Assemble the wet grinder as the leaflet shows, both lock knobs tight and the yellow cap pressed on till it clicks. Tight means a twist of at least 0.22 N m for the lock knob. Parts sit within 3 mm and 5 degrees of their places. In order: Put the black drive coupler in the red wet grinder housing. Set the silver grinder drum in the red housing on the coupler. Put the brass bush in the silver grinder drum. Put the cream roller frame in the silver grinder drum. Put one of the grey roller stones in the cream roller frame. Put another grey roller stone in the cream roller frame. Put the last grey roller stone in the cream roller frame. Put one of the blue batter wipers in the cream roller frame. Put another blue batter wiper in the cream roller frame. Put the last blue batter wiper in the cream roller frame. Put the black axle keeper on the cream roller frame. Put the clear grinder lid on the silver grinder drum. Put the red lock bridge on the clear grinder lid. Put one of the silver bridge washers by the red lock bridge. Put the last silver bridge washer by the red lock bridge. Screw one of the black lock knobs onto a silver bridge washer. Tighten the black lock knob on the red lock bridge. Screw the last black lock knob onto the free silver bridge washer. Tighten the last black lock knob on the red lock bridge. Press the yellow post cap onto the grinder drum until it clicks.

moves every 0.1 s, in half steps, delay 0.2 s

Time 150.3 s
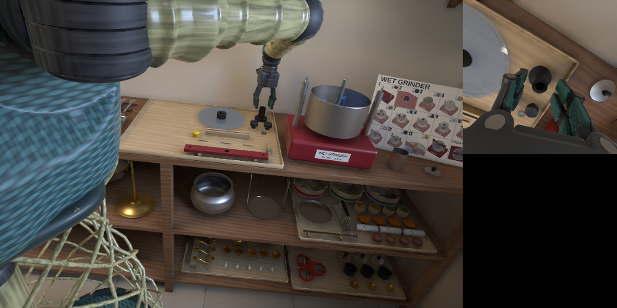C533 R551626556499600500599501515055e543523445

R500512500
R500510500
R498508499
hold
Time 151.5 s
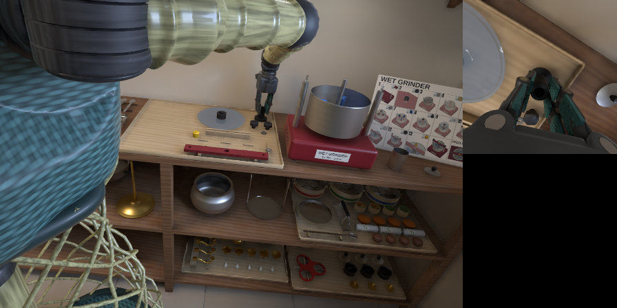C533 R551632556499600500599501515027e542528445

R500500500
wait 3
R500484500
R501464498
R506438492500502500500
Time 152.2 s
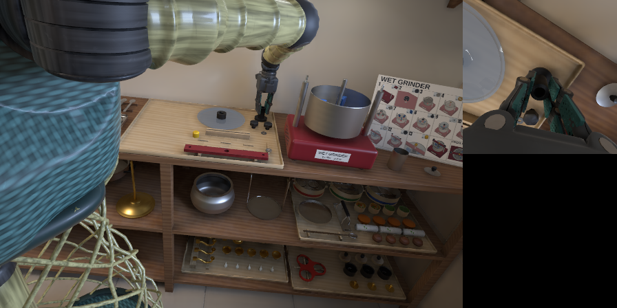C533 R551631556499600500599501515026e542528445

R512418484
R525408472500504500500e535422468
R535410459498506499500e540422459
R541412453497506501500
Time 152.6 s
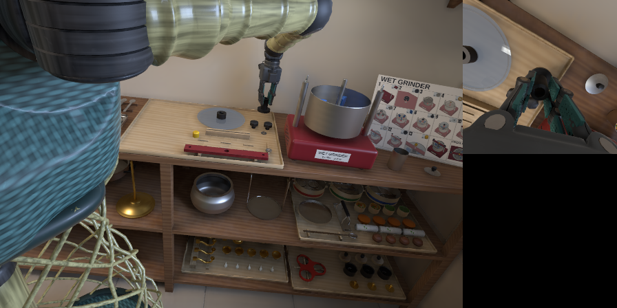C533 R553617554500600501599500514026e547519442

R542414451499506502500
R544416450499508502500
R545416449497508501500
R545418449498506499500
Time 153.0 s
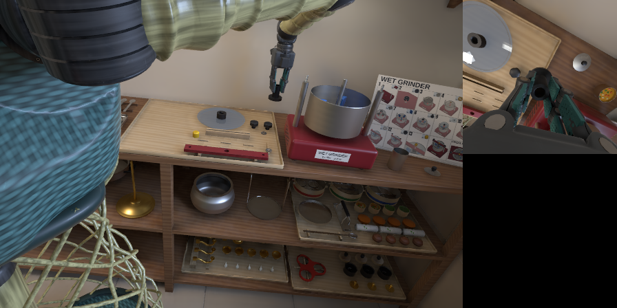C533 R561599544500600501600500509026e556503431

R546420447500506500500
R549422441499508502500
R551426441497508501500
R554430440498508499500
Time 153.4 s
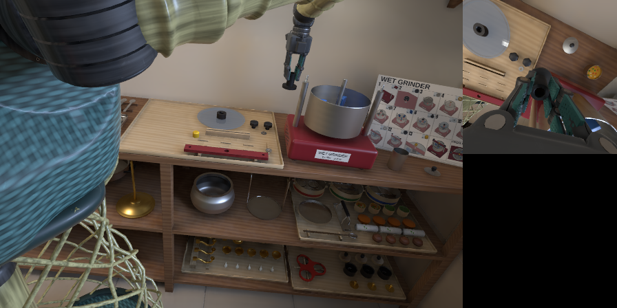C533 R571581532500600501600500504026e564490418

R555436438498508499500
R557440434499506502500
R558444431499506502500
R562450428498508499500
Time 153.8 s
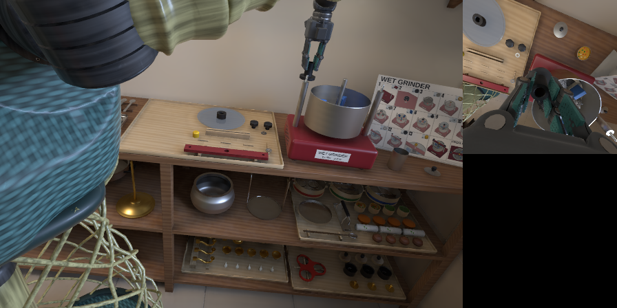C533 R583567518500600501600500498026e570481404

R562456428498508499500
R561460430497506501500
R557466434497506501500
R548472443500506500500
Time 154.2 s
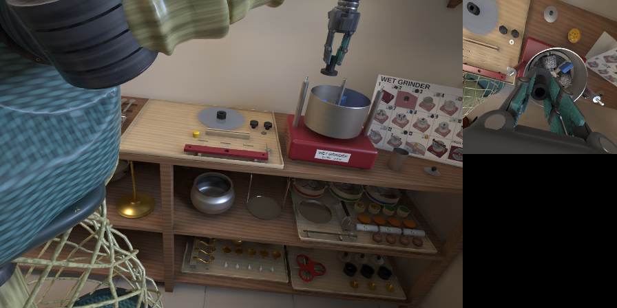C533 R596556503500600500600500493026e576476388

R537482456
R526494470498502499500
R516508481498502499500
R509514491
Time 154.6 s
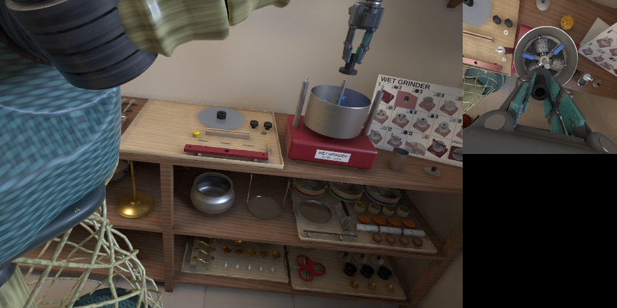C533 R606551491500600500599500490026e579474376

R502512496
R498508499
R498504499
R496502503
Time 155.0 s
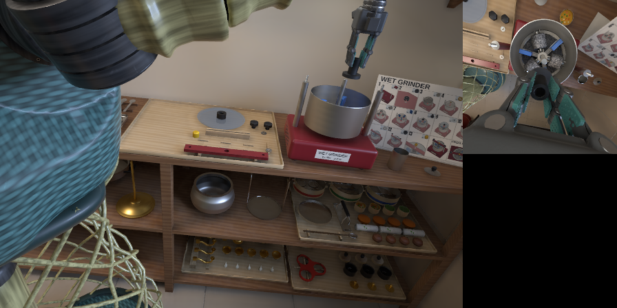C533 R608554489500600500599500489026e580475374

hold
hold
R500498500
hold
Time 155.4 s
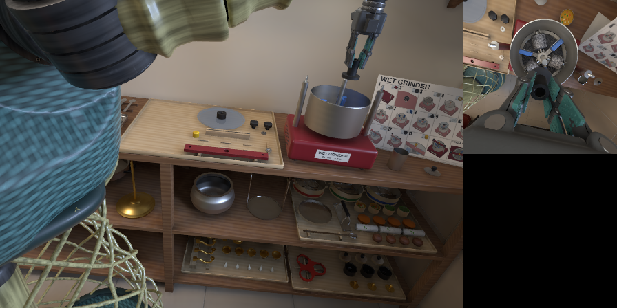C533 R608555489500600500599500489026e580475374

hold
hold
R499498515
R500498531
R501502543
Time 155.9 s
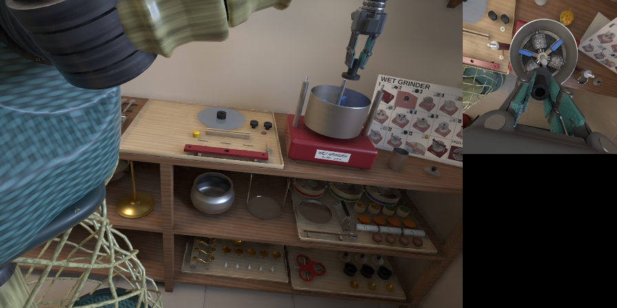C533 R608555489500600500599500489026e580475374

R503508544
R504516529
R501520512
R499522502
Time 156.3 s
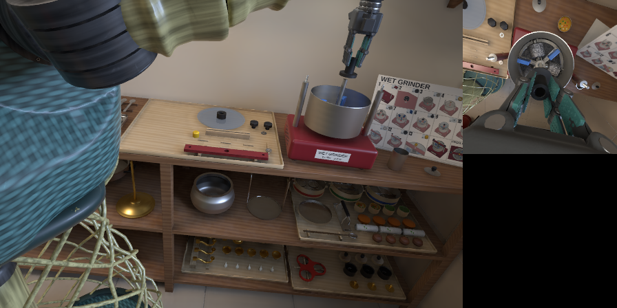C533 R609556498500600499599500489026e578477383

R497524501
R497528501
R499534502
R500546500
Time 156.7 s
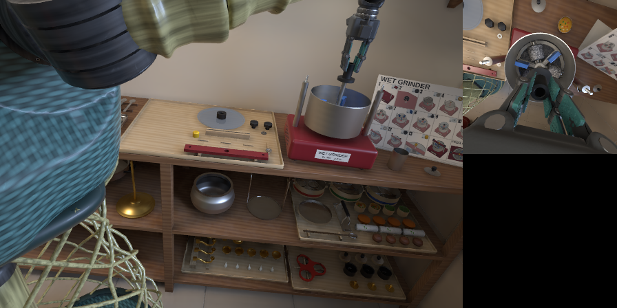C533 R609561499500600500599500489026e578480385

R498560499
R498568499
R500566500
R498562499
